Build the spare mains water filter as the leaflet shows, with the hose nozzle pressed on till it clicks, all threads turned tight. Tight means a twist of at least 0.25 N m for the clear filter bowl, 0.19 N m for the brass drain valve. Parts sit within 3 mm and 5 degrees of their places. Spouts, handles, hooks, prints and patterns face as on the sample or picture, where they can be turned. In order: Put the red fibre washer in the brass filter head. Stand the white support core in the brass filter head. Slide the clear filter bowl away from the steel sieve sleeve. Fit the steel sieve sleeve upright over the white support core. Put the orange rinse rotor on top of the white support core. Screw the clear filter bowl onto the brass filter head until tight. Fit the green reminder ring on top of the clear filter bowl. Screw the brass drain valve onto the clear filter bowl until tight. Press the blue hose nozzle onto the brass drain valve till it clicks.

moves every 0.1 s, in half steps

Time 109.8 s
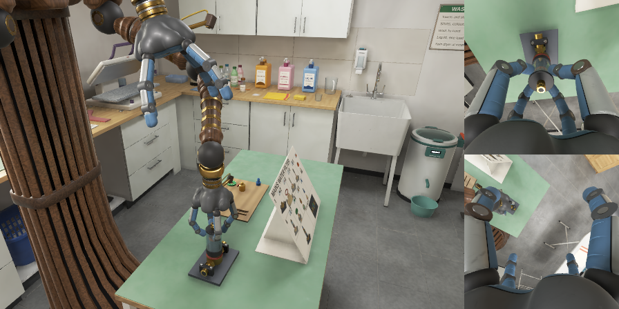C525 R473547419530594485450503414195t500390679i609500679m500609679r391500679e357476384 L483670464500600501599500516047t500532678i534500678m501465678r466499678e468552556

L501500502500594500500i482499492m498520491r518500492e495496489
L501500502498596501500
L499500502498596501500e497498490
L499500502499596498500
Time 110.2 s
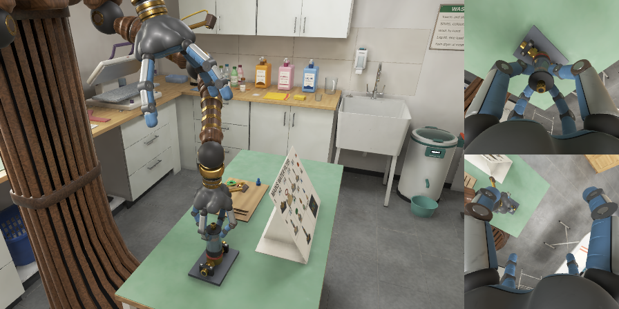C525 R473547419530594485450503414195t500390679i609500679m500609679r391500679e357476384 L483670464500600500585500447047t500532678i533499678m500465678r466499678e468551556

L499500502499596498500
L499500502500590500500e495498489
L499500502500578500500
L499500502500558500500
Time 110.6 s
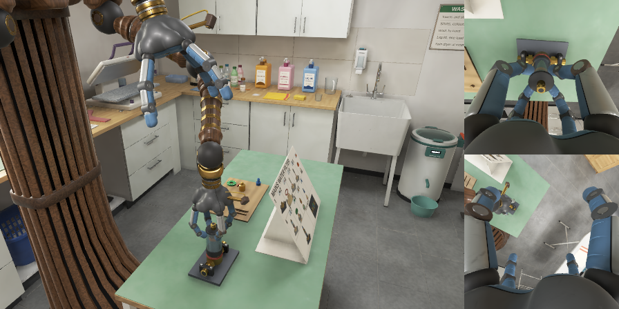C525 R473547419530594485450503414195t500390679i609500679m500609679r391500679e357476384 L483671464501600500542500409047t500532678i533499678m500465678r466499678e469549555

L499500502500528500500
hold
hold
L499498502500500500500
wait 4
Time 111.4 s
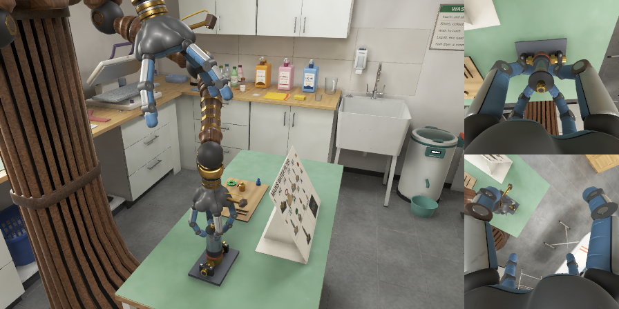C525 R473547419530594485450503414195t500390679i609500679m500609679r391500679e357476384 L482670464500600501530500405047t500532678i533499678m500465678r466499678e469549555

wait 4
Lt500493497i491500496m500511496r510500496
L499500502500498500500t500501500i499500500m500501500r501500500
Li501500500m500499500r499500500
L499500502498498501500t500502500i502500500m500499500r499500500
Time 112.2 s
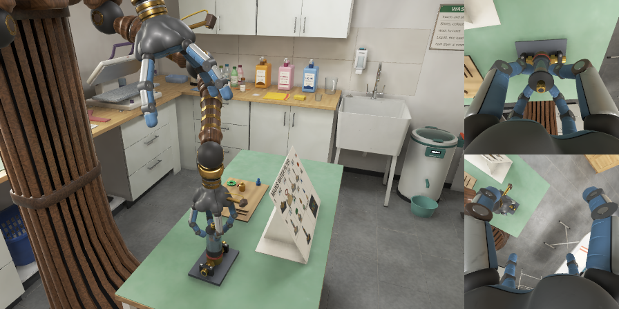C525 R473547419530594485450503414195t500390679i609500679m500609679r391500679e357476384 L483670464500600501531500405051t500533678i535499678m500463679r464499679e468549555

Lt500502500i502500500m500498500r498500500
L499498502500494500500t500503500i503500500m500498500r498500500
L499498502500470500500t500506500i506500500m500494500r494501500
L499498502500444500500t500506500i505501500r495501500
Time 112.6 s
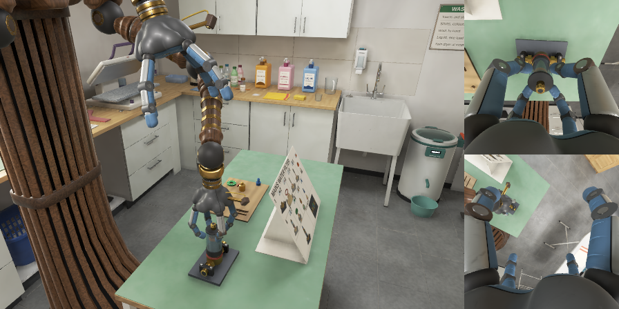C525 R473547419530594485450503414195t500390679i609500679m500609679r391500679e357476384 L483671464500600500546500411059t500538678i539499678m500459679r461499679e468550555

L497498505499424498500m500497500e490528503
L497498505499410498500m500501500e482558517
L497498505500402500500m500501500e467588523
L497500505500398500500e453600519
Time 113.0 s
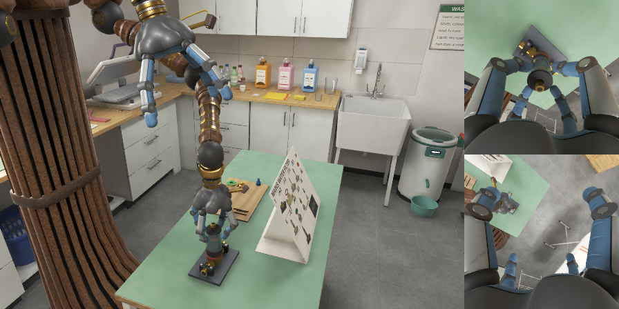C525 R473547419530594485450503414195t500390679i609500679m500609679r391500679e357476384 L483670463500600500592500460063t500541678i541500678m500458679r458500679e465561560

L500502506500398500500e453582508
L499502504500400500500
L497500503501402498500
L497500503501402498500
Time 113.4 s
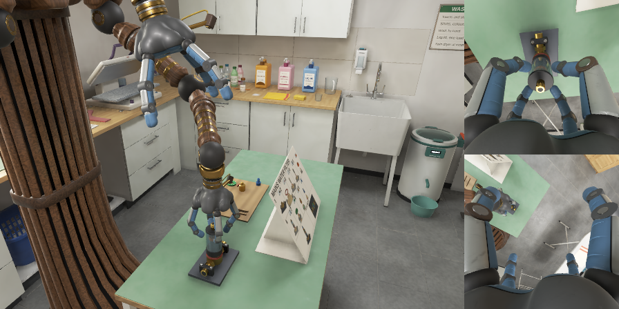C525 R473547419530594485450503414195t500390679i609500679m500609679r391500679e357476384 L483671464500600501594500535063t500541678i541500678m500458679r458500679e458574562

L497498503499402498500
L499498504500400500500
L499498504500400500500e485514490
L497500503500402500500
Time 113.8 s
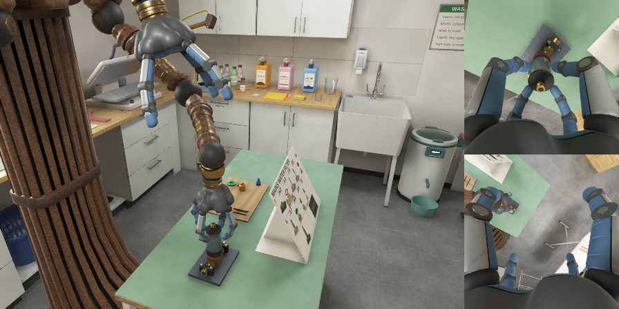C525 R473547419530594485450503414195t500390679i609500679m500609679r391500679e358476384 L483670464499600500544500590063t500541678i541500678m500458679r458500679e455579563

L499498502499402498500
L499498502499402498500
L497498503500402500500e485510490
L497500503500402500500t500501501
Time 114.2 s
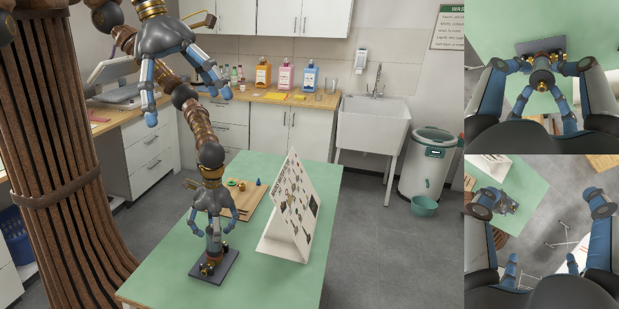C525 R473547419530594485450503414195t500390679i609500679m500609679r391500679e357476384 L483670464499600500471500596063t500541678i541500678m500458679r458500679e451583563

L499498502500402500500
L499498504500402500500
L499498504499402498500
L497498503499402498500e484510488
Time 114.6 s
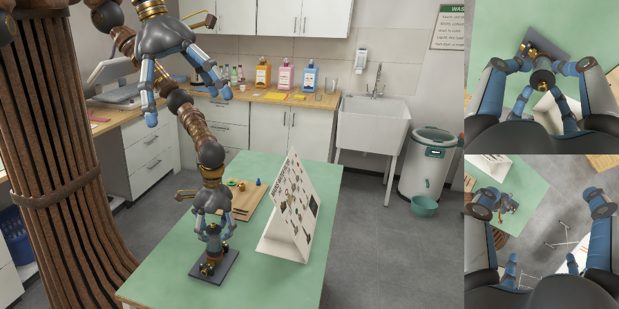C525 R473547419530594485450503414195t500390679i609500679m500609679r391500679e358476384 L483671464500600499413500550064t500542679i541500678m500458679r458500679e446587562

L497500503500400500500
L499498502500400500500
L497500503500402500500
L499498504499402498500e486508487
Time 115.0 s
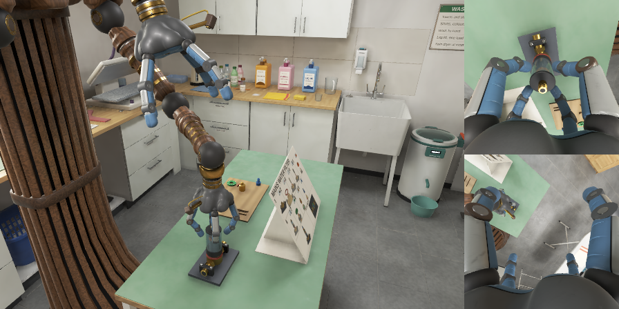C525 R473547419530594485450503414195t500390679i609500679m500609679r391500679e358476384 L483671464500600499403499477064t500542679i541500678m500458679r458500679e441591560

L497498503499402498500
L499496502500412500500
L497498503500428500500
L497500503500456500500
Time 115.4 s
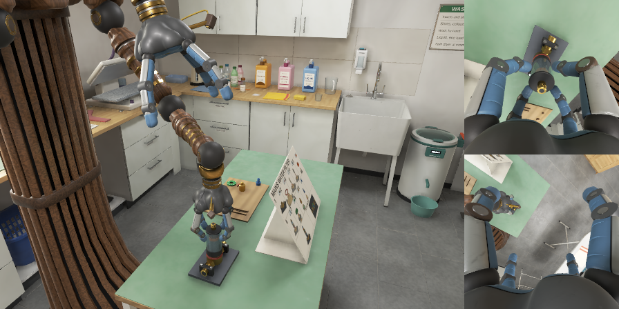C525 R473547419530594485450503414195t500390679i609500679m500609679r391500679e358476384 L482671464500600500434500425064t500542679i541500678m500458679r458500679e437593559

L499498504499484498500
hold
hold
L499498502500500500500
hold
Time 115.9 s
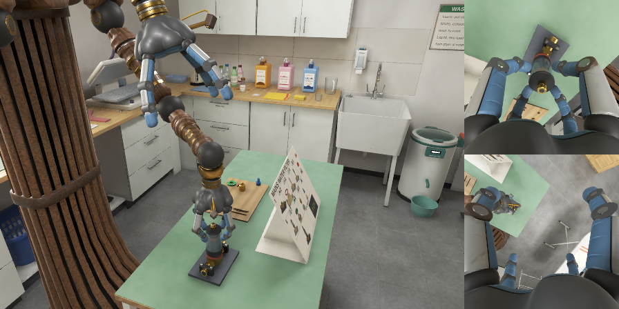C525 R473547419530594485450503414195t500390679i609500679m500609679r391500679e358476384 L483671464500600500436500423064t500542679i541500678m500458679r458500679e437594559

Lt500495500i497500501m500505500r504500500
L499498502500502500500t500494500i496500501r505500500
Lt500494499i496500500m500505500
Lt500494500i494500500m500505500r505500500
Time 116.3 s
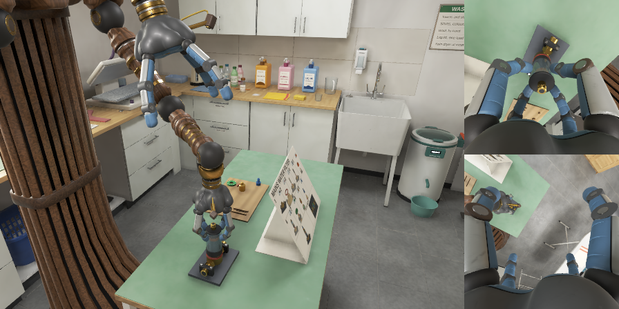C525 R473547419530594485450503414195t500390679i609500679m500609679r391500679e358476384 L483671464500600500436500423055t500537679i538500679m500462679r462500679e437593559

L499498504500502500500t500494500i494500500m500505500r505500500
Lm500505500r501500500
L499498502500512500500t500500499i494500500m500500499
L499498502500536500500t500496498i496500498m500505498r505500498
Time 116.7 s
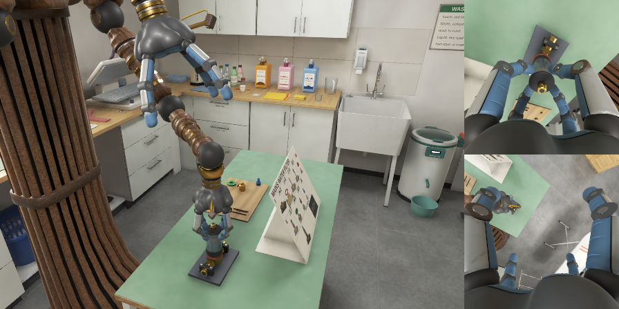C525 R473547419530594485450503414195t500390679i609500679m500609679r391500679e358476384 L483670464500600500432500426050t500534680i533500680m500464680r463500680e437593558

L499498504500564500500t500490496i489501495m500513495r514500495e521484501
L499498504500586500500t500485494i482501491m500521491r521500491
L499498504500598500500t500484493i480501490m501523490r523499490
L499498504498602501500
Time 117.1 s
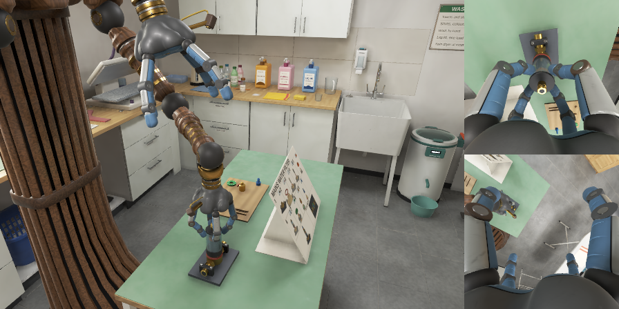C525 R473547419530594485450503414195t500390679i609500679m500609679r391500679e358476384 L482671464500600500403500477047t500533679i532500679m500466679r465501679e441591560

L501496504498604501500m500521490e527476501
L501496504500604500500
L501496502500602500500
L501496502500600500500
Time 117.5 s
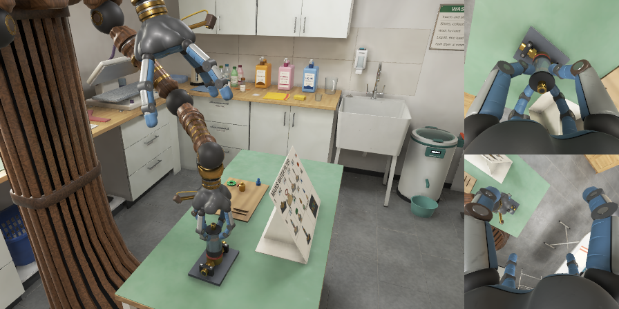C525 R473547419530594485450503414195t500390679i609500679m500609679r391500679e358476384 L482671464500600500415500553047t500533679i532500679m500466679r465500679e445588562

L502496501500600500500e526472495
L502496501498600501500
L502496501498598501500
L502496501500598500500
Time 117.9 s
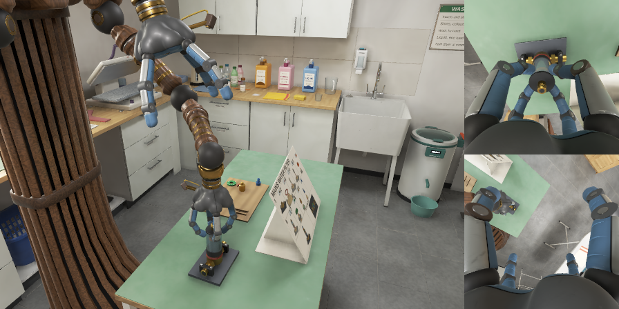C525 R473547419531594485450503414195t500390679i609500679m500609679r391500679e358476384 L482671464499600500483500599047t500533679i532500679m500466679r465500679e450584563

L502496501500598500500e522470490
L502496499498598501500
L502496499498598501500
L502496499498598501500
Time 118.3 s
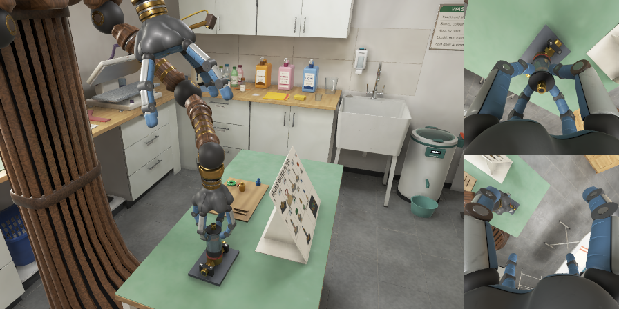C525 R473547419530594485450503414195t500390679i609500679m500609679r391500679e358476384 L482671464500600501554500584047t500533679i533501679m501466679r466500679e454579563

L502496499500598500500e517472487
L500496500500598500500
L499496498498598501500
L499496498498600501500
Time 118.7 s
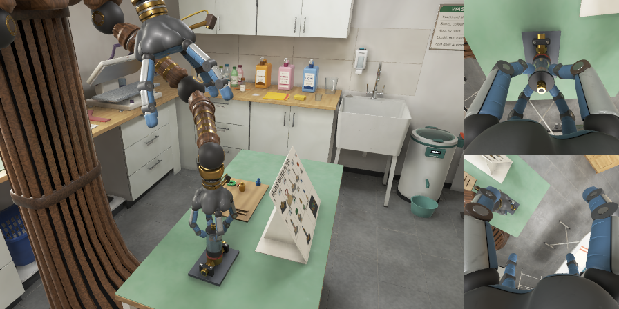C525 R473547419530594485450503414195t500390679i609500679m500609679r391500679e357477384 L482671464500600501594500534047t500533679i533501679m502466679r466500679e458575562

L500496500498600501500i479499490m497521491r520500491e513474486
L500496500500598500500
L498496499500598500500
L498496499498598501500
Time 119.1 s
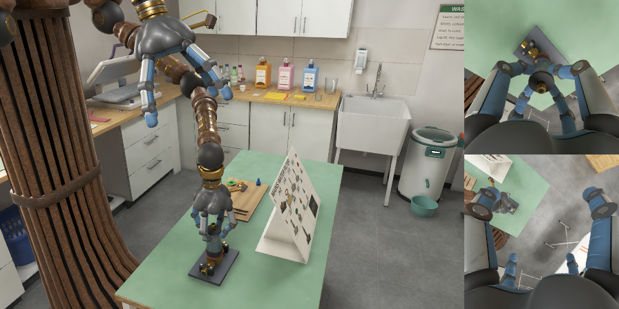C525 R473547419530594485450503414195t500390679i609500679m500609679r391500679e357476384 L483671464500600501592500460047t500532679i533500679m501465679r466500679e460570562

L498496501498598501500e511476489
L498496501500592500500e518460481
L498496501500580500500
L498496501500558500500e505480486
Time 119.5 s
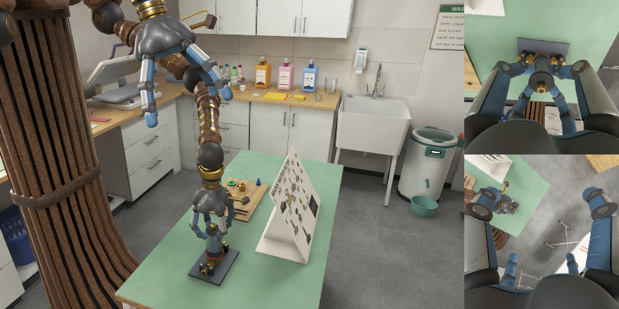C525 R473547419530594485450503414195t500390679i609500679m500609679r391500679e357476384 L483671464500600501541500409047t500532679i532499679m500465679r466500679e464564560

L498496501500528500500
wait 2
Lt500488494i483501492m499518492r517500492
L499494502t500495498i493500497m500507497r507500497
L499494502498496501500t500501500i501500500m500499500r499500500
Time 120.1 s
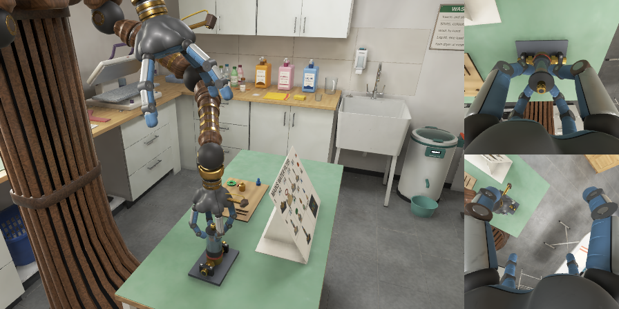C525 R473547419530594485450503414195t500390679i609500679m500609679r391500679e357476384 L483671464500600501534501406048t500532679i532499679m500465679r465500679e464563560

Lt500501500m500499500
Lt500502500i502500500m500499500r499501500
L497496503499494498500t500502500i502500500m500499500r498501500
L497496503499470498500t500506500i505500500m499496500r495501500
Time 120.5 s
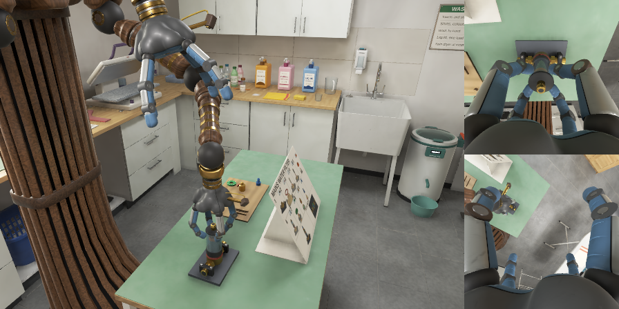C525 R473547419530594485450503414195t500390679i609500679m500609679r391500679e357476384 L483671464500600500537500407053t500534679i535499679m501462680r463500679e464563561

L497498503500444500500t500507500i507501500m499494499r494500500
L497500503500422500500t500506500r496500500e472544497
L499500504500408500500m500498500e465556499
L498502507500400500500m500501500
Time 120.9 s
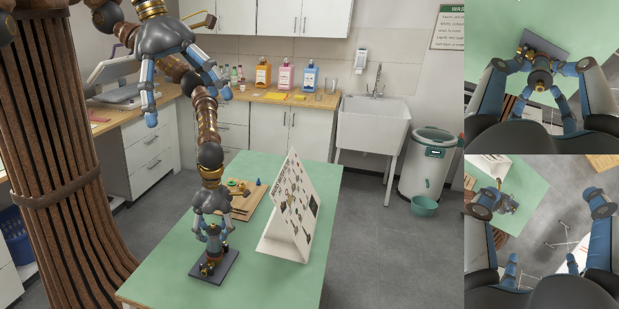C525 R473547419530594485450503414195t500390679i609500679m500609679r391500679e357476384 L482671463500600500574500433065t500541679i541500679m500457679r458500679e460571562

L499498504500400500500
L497498503500402500500
L497500503501402498500
L499500502501402498500
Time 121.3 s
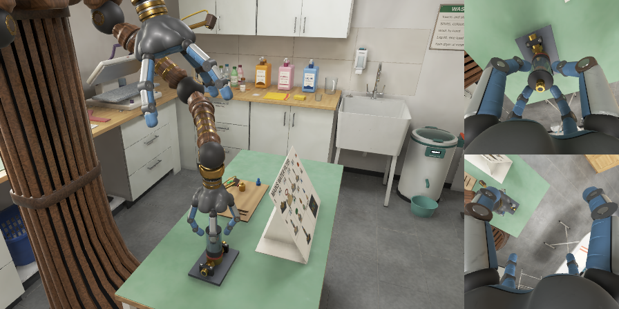C525 R473547419530594485450503414195t500390679i609500679m500609679r391500679e357476384 L483671464500600500600500503064t500542679i542500679m500458679r458500679e456576562

L499498504500402500500e485512491
L497498505500402500500
L497498503500400500500
L499498502499400498500
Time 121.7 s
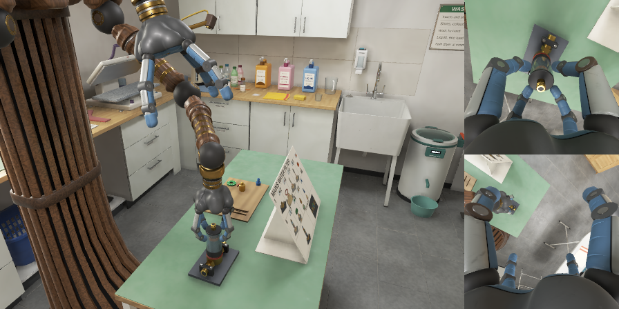C525 R473547419530594485450503414195t500390679i609500679m500609679r391500679e358476384 L483671464499600500564500577064t500542679i542500679m500458679r458500679e453581562

L499498502499402498500
L497498503500402500500e487510489
L497500505500402500500
L499498504500402500500
